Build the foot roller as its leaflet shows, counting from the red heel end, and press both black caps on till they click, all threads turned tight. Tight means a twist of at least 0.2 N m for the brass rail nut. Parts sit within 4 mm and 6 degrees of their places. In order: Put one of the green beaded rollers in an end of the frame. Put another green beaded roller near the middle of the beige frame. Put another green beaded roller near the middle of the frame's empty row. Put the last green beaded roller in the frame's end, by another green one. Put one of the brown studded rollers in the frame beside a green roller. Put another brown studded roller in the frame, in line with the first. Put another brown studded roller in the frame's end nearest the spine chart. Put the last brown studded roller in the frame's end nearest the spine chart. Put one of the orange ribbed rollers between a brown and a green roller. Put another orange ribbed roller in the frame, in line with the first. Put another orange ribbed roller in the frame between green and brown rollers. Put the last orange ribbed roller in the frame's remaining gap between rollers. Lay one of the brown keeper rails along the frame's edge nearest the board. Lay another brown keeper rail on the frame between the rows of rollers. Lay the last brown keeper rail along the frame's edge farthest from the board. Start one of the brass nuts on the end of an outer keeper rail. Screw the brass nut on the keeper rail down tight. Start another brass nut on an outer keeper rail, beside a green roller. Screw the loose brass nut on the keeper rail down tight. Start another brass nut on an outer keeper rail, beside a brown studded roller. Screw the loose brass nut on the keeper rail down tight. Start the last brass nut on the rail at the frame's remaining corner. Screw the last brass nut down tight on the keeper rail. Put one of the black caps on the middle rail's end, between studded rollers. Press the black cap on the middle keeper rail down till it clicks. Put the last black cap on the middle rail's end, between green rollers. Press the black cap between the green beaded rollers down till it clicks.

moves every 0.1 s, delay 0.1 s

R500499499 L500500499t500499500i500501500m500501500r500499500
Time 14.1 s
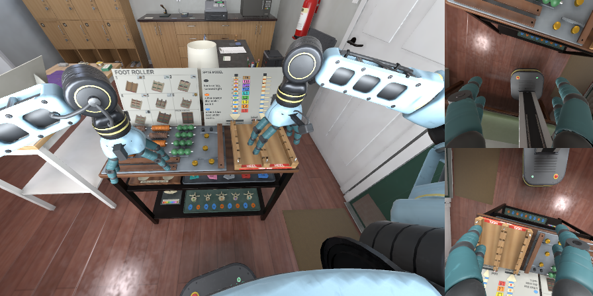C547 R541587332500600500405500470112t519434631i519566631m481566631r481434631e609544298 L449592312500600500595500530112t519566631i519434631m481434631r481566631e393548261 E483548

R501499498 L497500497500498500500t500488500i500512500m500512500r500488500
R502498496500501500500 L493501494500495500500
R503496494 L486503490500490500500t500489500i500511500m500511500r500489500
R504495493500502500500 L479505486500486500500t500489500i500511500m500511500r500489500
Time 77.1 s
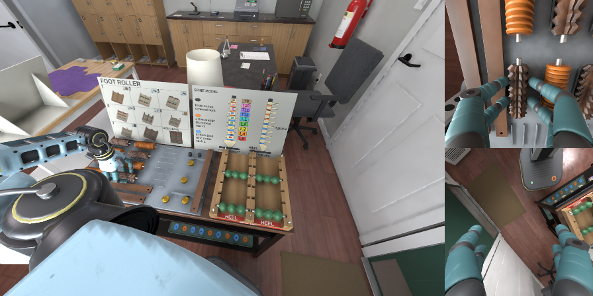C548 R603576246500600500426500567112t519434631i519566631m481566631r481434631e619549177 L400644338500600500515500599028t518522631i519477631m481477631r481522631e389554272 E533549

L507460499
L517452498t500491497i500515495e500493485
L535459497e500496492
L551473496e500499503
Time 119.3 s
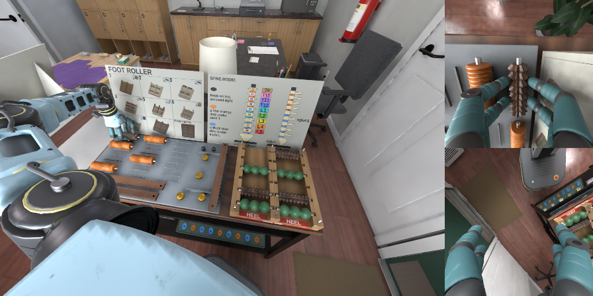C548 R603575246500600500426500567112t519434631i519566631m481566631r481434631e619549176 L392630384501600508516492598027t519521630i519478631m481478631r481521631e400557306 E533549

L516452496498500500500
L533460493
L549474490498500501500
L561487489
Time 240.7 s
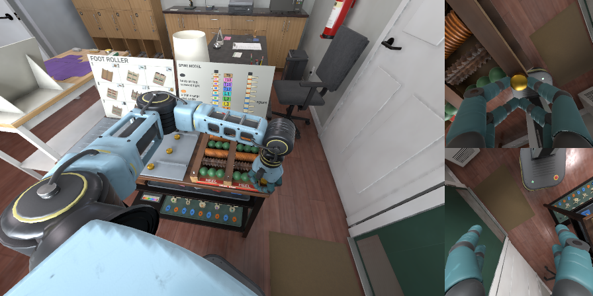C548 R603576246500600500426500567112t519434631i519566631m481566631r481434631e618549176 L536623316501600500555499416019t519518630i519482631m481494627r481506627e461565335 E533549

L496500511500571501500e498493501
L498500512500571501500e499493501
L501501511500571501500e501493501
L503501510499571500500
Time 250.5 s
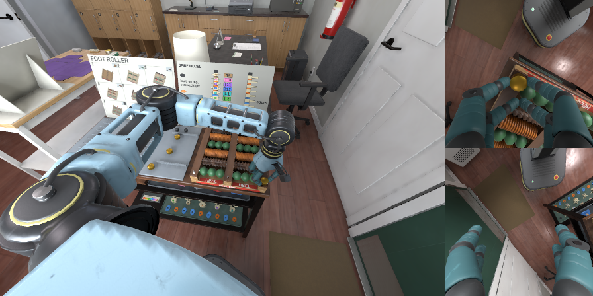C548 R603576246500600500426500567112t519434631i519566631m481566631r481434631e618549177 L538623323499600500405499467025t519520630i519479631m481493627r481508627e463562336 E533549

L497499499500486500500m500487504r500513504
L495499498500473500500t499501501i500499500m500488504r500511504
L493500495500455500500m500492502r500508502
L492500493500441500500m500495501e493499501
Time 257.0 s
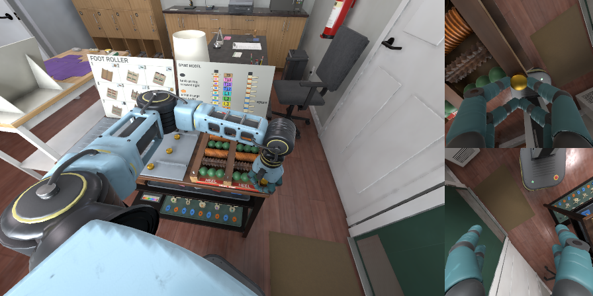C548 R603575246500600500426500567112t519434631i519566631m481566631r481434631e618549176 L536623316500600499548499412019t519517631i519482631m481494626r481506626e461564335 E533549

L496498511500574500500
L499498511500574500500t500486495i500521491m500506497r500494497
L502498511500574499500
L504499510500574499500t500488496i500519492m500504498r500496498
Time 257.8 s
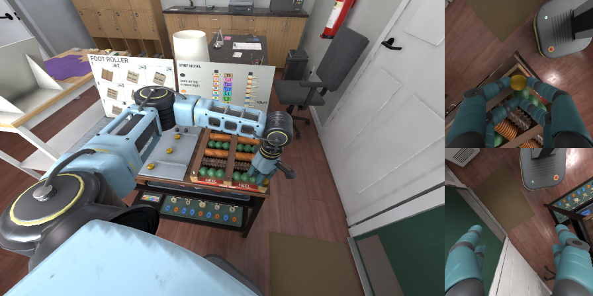C548 R603575246500600500426500567112t519434631i519566631m481566631r481434631e618549176 L537623323499600500413499450020t519517631i519481631m481494627r481507627e463562335 E533549

L502498501500519500500t500490496i501516494
Li501516494
Lt500489497i501517494r500497499
L499499499500501499500t499488496i501518493m500504498r500496498
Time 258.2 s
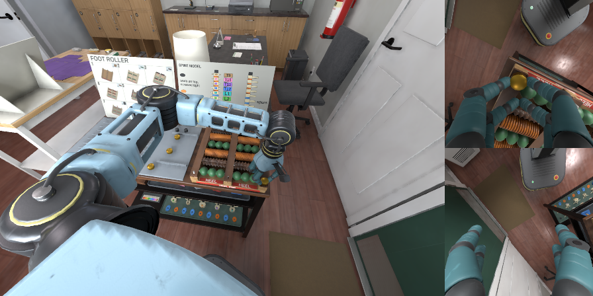C548 R603575246500600500426500567112t519434631i519566631m481566631r481434631e618549176 L538623323499600500404499471020t519518631i519481631m481494627r481507627e463562335 E533549

Lt499487496i501519492m500505498r500495498
Lt500488496i501518493m500504498r500496499
L499498500i501517493m500503499r500497499
Lt500494498i501509497m500501499r500499499
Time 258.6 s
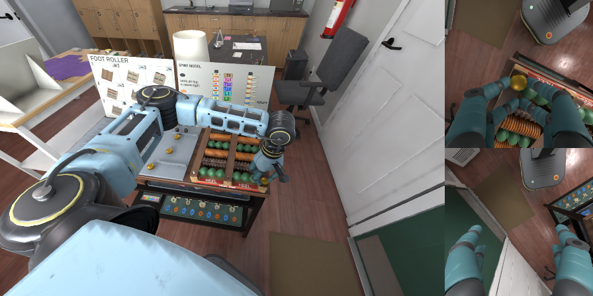C548 R603575246500600500426500567112t519434631i519566631m481566631r481434631e618549176 L538623323500600500404500472020t519518631i519481631m481494627r481507627e463562335 E533549

Lt499500500i500501500m500500499r500500499
Lt500502500i500498500m500498500r500502500
Lt500504500i500496500m500496501r500504501
Lt500506499i500493499m500489502r500510502
Lt500506499m500487503r500512503
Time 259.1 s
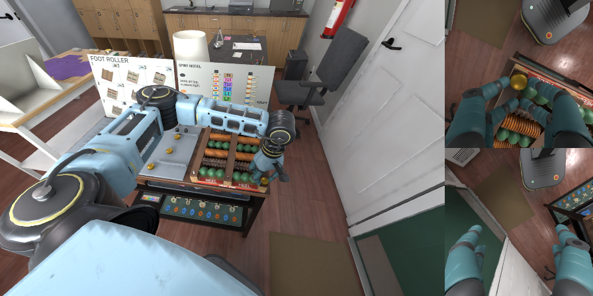C548 R603576246500600500426500567112t519434631i519566631m481566631r481434631e618549176 L538623323500600500404500472029t518522631i519477631m481490628r481511628e463562336 E533549

L498500499500493500500t500503500i500498500m500488503r500511503
L496500498500481500500i500501500m500491502r500508502
L494500497500466500500t500499500r500505501e495498501
L492500495500450500500m500497501
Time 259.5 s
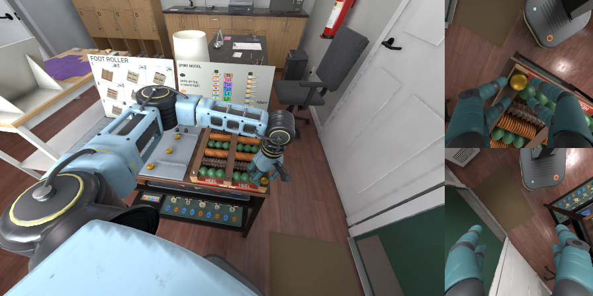C548 R603575246500600500426500567112t519434631i519566631m481566631r481434631e618549177 L537622323500600500414500449034t518525631i519475631m481477630r481523630e462562336 E533549

L491500493500439500500r500502501
L492499491500434500500
L494499490500432500500m500499500
L496499489500432500500
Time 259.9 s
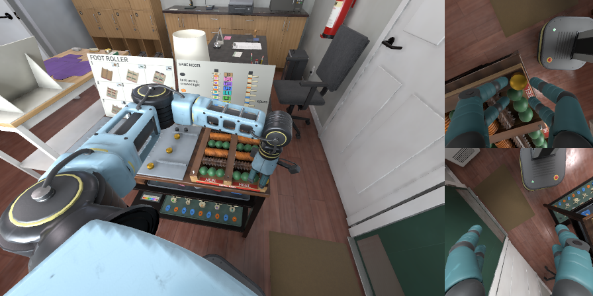C548 R603575246500600500426500567112t519434631i519566631m481566631r481434631e618549177 L535622320500600500464500407033t518525631i519475631m481476631r481524631e461562336 E533549

L498500489500431500500
L500500489500431500500
L502500489500431500500
L504500490500431500500
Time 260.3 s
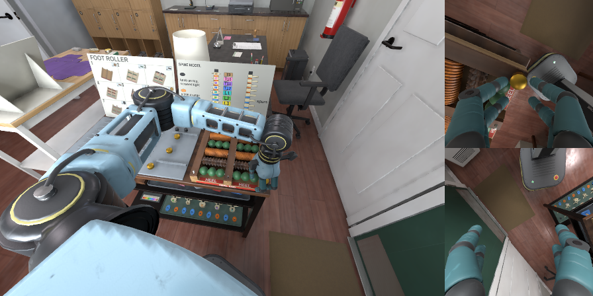C548 R603575246500600500426500567112t519434631i519566631m481566631r481434631e618549177 L535622317500600499543499410033t518525631i519475631m481475631r481524631e461564336 E533549

L506499491500431500500
L508499493501432500500
L509499495501432500500
L510500497501431500500
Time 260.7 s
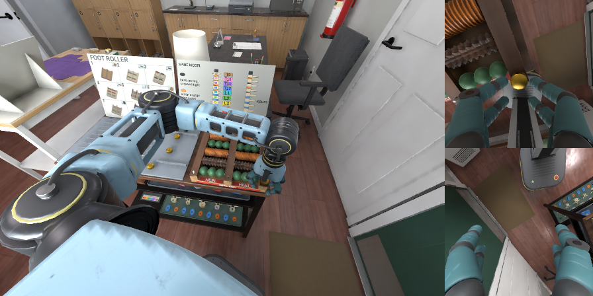C548 R603575246500600500426500567112t519434631i519566631m481566631r481434631e618549177 L538622314500600500595500468033t518525631i519475631m481475631r481524631e464565335 E533549

L510500499500431500500
L510500501500431499500
L509499503500431499500e507502498
L508500505501431500500
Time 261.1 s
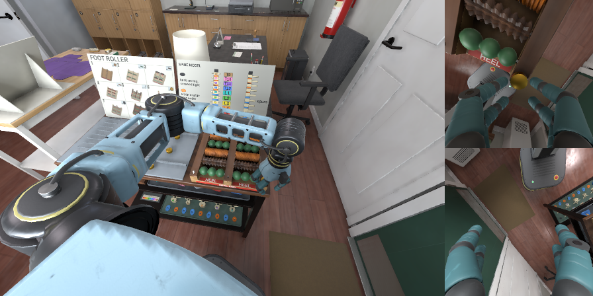C548 R603575246500600500426500567112t519434631i519566631m481566631r481434631e618549177 L542622314500600500588500547033t518525631i519475631m481475631r481524631e467567334 E533549

L507500507501431500500
L505500508501432500500
L503499510500432500500
L501499510500432500500
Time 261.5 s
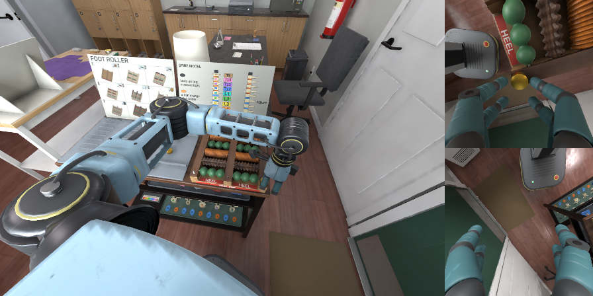C548 R603576246500600500426500567112t519434631i519566631m481566631r481434631e618549176 L544623317500600500528500596033t518525631i519475631m481475631r481524631e469569334 E533549

L498500511500431500500
L496499511501431499500
L495500509501437500500
L495500507500448500500
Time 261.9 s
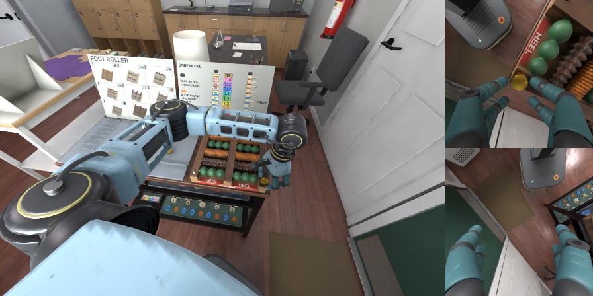C548 R603576246500600500426500567112t519434631i519566631m481566631r481434631e618549176 L544623321500600500451499587033t518525631i519475631m481475631r481524631e468571333 E533549

L496500504500463500500
L496499503500477500500
L497499501500488500500
hold
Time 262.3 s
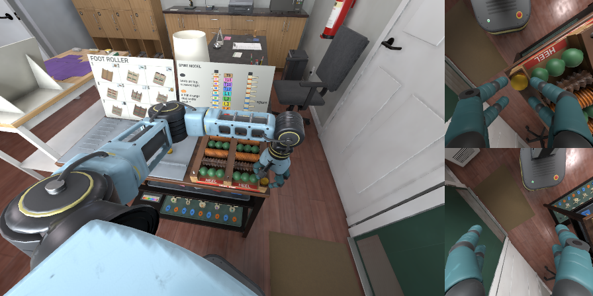C548 R603576246500600500426500567112t519434631i519566631m481566631r481434631e618549176 L543623322499600500424499565033t518525631i519475631m481475631r481524631e467572333 E533549

L499500499500498500500
hold
hold
hold
hold
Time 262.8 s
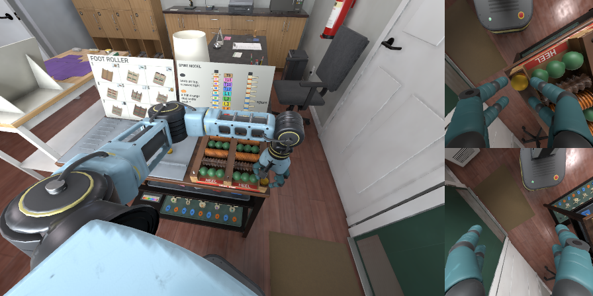C548 R603576246500600500426500567112t519434631i519566631m481566631r481434631e618549176 L543623322499600500423499564033t518524631i519476631m481475631r481524631e467572333 E533549

Lt500495500i500505500m500506500r500495500
Lt500490500i500510500m500510500
Lt500495500i500505500m500505500r500495500
Lt500501500i500505500m500505500r500495500
L499499500t500494498i500508498m500507498r500492498
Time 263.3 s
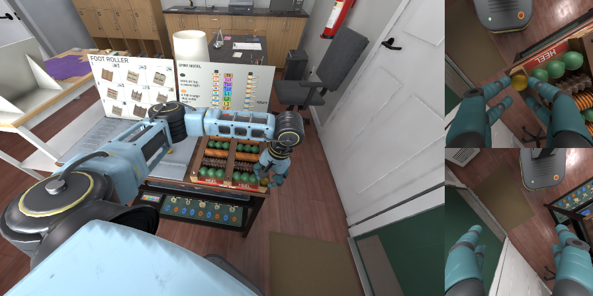C548 R603575246500600500426500567112t519434631i519566631m481566631r481434631e618549176 L543623322499600500423499564024t518521631i519481631m481483631r481518631e467572333 E533549

L499499500500503499500t500482493i500525489m500523489r500477489
L500499499500512499500t500472486i500538477m500535478r500465478
L502499497500525500500t500470484i500541473m500532477r500468477
L503498494500542500500t500472486i500540474m500525483r500475483
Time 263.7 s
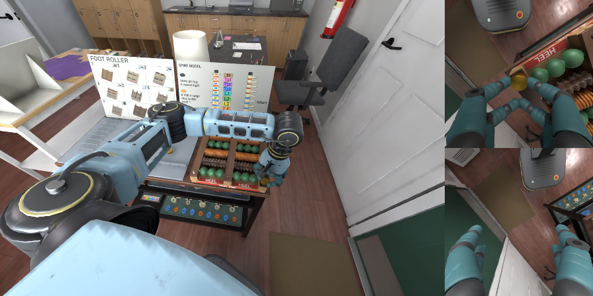C548 R603575246500600500426500567112t519434631i519566631m481566631r481434631e618549176 L543623322500600500431500573019t518517630i519483631m481496626r481506626e467572333 E533549

L504498491500555500500t500474487i500538476m500523484r500476484
L503498489500564500500t500474488i500537477m500522485r500477485
L501498488500567500500t500475488i500537478m500522486r500478486
L499498488500568500500i500536478
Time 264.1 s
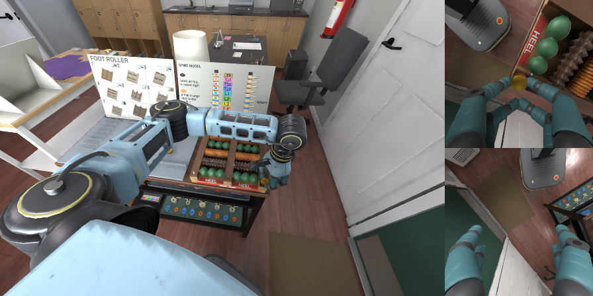C548 R603575246500600500426500567112t519434631i519566631m481566631r481434631e618549176 L544623319500600500494500600019t518518630i519483631m481496626r481506626e469571333 E533549

L497498488500568500500
L495498489500568500500t500476489i500535479m500521487r500479487
L493498490500568500500i500535480m500520487
L491498491500568500500
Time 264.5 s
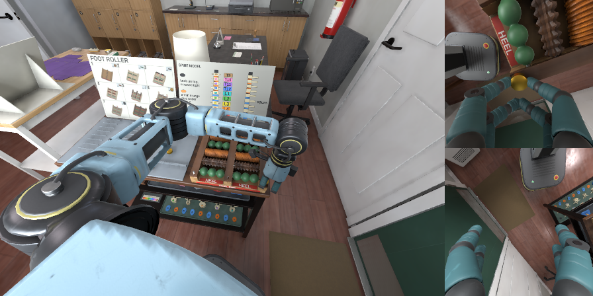C548 R603575246500600500426500567112t519434631i519566631m481566631r481434631e618549176 L543623315500600500574500567019t519518630i519483631m481496626r481506626e468569333 E533549

L490498493500568500500i500534480r500480487e493491503
L489498495500568500500t500477490m500519488r500480488
L488498497500568500500
L488498499500568500500
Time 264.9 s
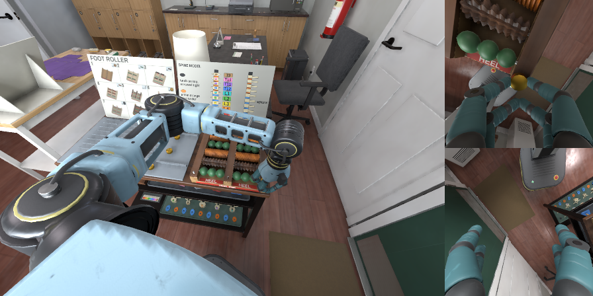C548 R603575246500600500426500567112t519434631i519566631m481566631r481434631e618549176 L539623314500600500600500494019t519518630i519483631m481496626r481506626e466566334 E533549

L488498501500568500500
L489498503500568500500
L490498505500566500500i500533481r500481488
L492498505500557500500
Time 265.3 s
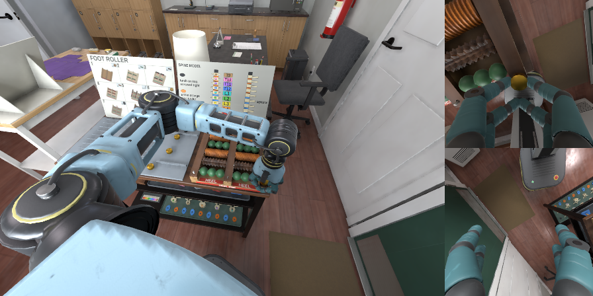C548 R603575246500600500426500567112t519434631i519566631m481566631r481434631e618549176 L536623315500600500567500425019t519518630i519483631m481496626r481506626e462565335 E533549

L494498504500545500500t500478491i500533482m500518489r500481489
L496498503500530500500
L497498501500517500500
L498498500500508500500t500480491i500532483m500517490r500482490
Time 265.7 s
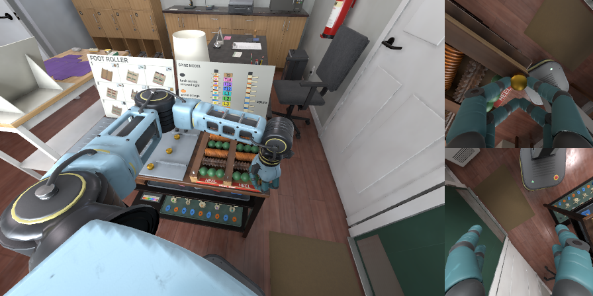C548 R603575246500600500426500567112t519434631i519566631m481566631r481434631e618549176 L535623317500600500539500408019t519517631i519482631m481496626r481506627e461564335 E533549

Lt499481492i500531484m500516491r500484491
L498498499i501530484m500515491r500485491
Lt499482493i501529485m500514492r500485492
Lr500486493
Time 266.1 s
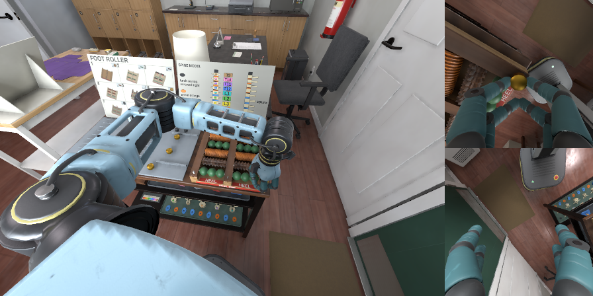C548 R603575246500600500426500567112t519434631i519566631m481566631r481434631e618549176 L535623317500600500536500407019t518517631i519482631m481495626r481506627e461564335 E533549

Lt500483493i501528486m500513493
L498498500500506499500
L497498502500518500500m500512493r500487493
L497498504500534500500t500484494i501527487
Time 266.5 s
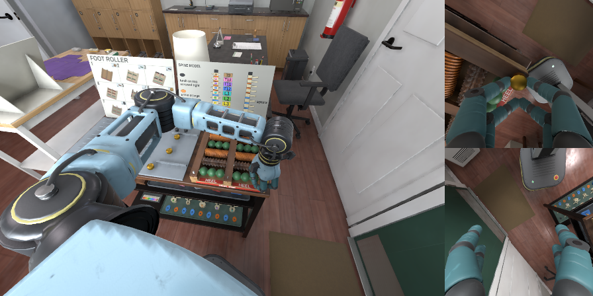C548 R603575246500600500426500567112t519434631i519566631m481566631r481434631e618549176 L535623317500600500529500404019t518517631i519482631m481495627r481506627e461564335 E533549

L498498507500549500500i501527487m500512494r500488494
L499498509499559500500i501527487m500511494
L501498509499565500500
L503498508499561500500
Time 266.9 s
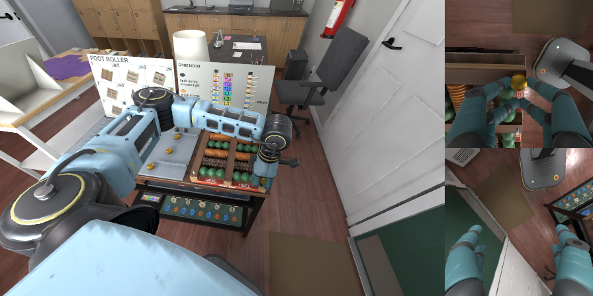C548 R603575246500600500426500567112t519434631i519566631m481566631r481434631e618549176 L535623320499600499467499406019t519518631i519482631m481495627r481506627e461563335 E533549

L503498506500551499500i501526488r500489494
L502498504500537499500
L501499502500524499500t499485494i501525488m500510494e503495500
L500499501500513500500i501525488
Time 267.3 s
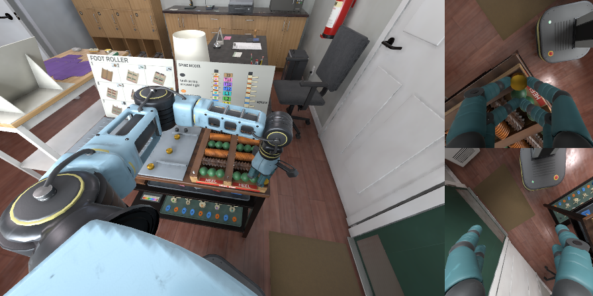C548 R603575246500600500426500567112t519434631i519566631m481566631r481434631e618549176 L537623322500600500425500434020t519518631i519482631m481495627r481506627e461563335 E533549

L500499500500506500500i501525488
Lt499484494i501526488m500511494
Li501527487r500488494
Lt499483494i501528487m500512494
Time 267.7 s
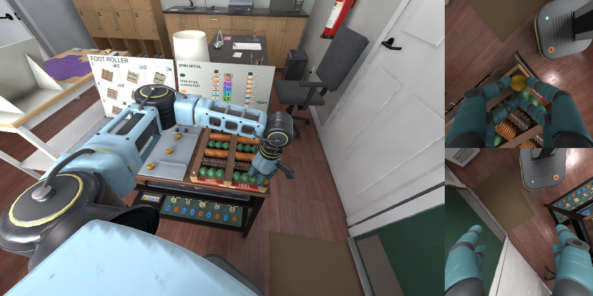C548 R603576246500600500426500567112t519434631i519566631m481566631r481434631e618549176 L537623322499600500423500436020t519518631i519482631m481495627r481506627e462562336 E533549

Li501527487
Lt499487495i501521491m500509495r500491495
Lt500496499i500507498m500503499r500497499
Lt500501500i500499500m500499500r500501500
Lt500503500i500497500m500497500r500503500
L498499500t500505500i500495500m500495500r500505500
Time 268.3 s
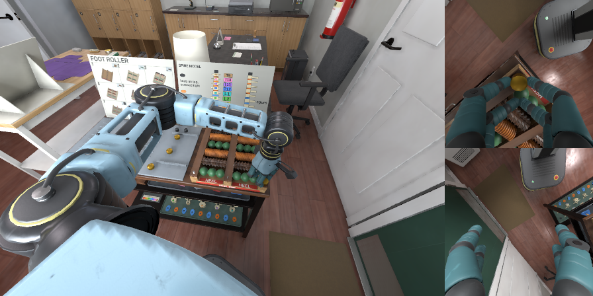C548 R603576246500600500426500567112t519434631i519566631m481566631r481434631e618549176 L537623322499600500423499436025t519520631i519479631m481493627r481508628e462562336 E533549

Lt500507499i500493499m500487502r500512502
L499498499t500504500i500496500m500486503r500513503
L499490499t500501500i500499500m500488503r500511503
L499481500m500492502r500507502
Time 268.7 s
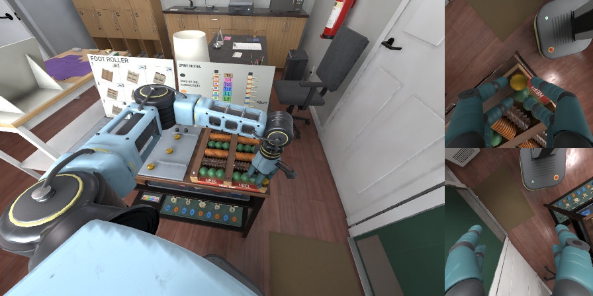C548 R603576246500600500426500567112t519434631i519566631m481566631r481434631e618549176 L537622322499600500423499436035t519526631i519474631m481480630r481520630e462561336 E533549

L499471500r500504501
L499466500
L499471499
L499479500r500501500
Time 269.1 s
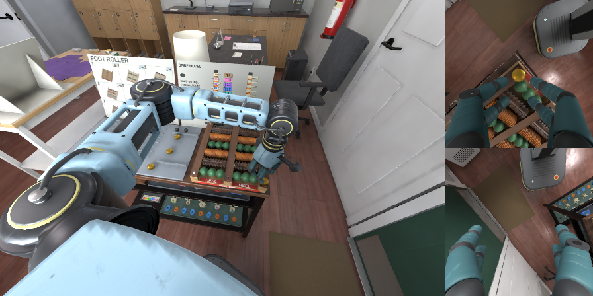C548 R603576246500600500426500567112t519434631i519566631m481566631r481434631e618549176 L537612322500600500423500436033t519525631i519475631m481476631r481524631e462557336 E533549

L499488500
hold
hold
hold
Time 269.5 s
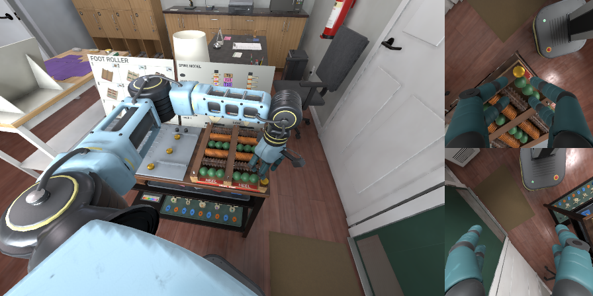C548 R603576246500600500426500567112t519434631i519566631m481566631r481434631e618549176 L537610322499600500423499436033t519525631i519475631m481476631r481524631e462556336 E533549

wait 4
L499500499
hold
hold
B501498500
B506491502
B512482504
B518472506
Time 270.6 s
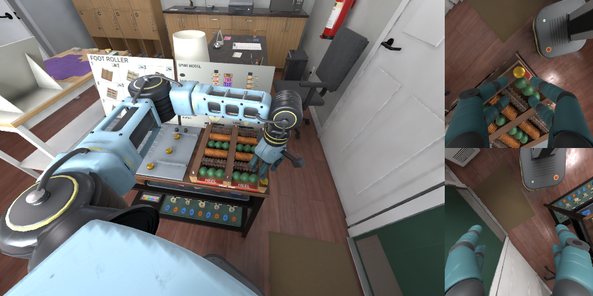C548 R603575246500600500426500567112t519434631i519566631m481566631r481434631e622549177 L538609322500600500423500436033t519525631i519475631m481476631r481524631e465556336 E533549

L503500499 B523464508
B527457510
B531452511
B534448511
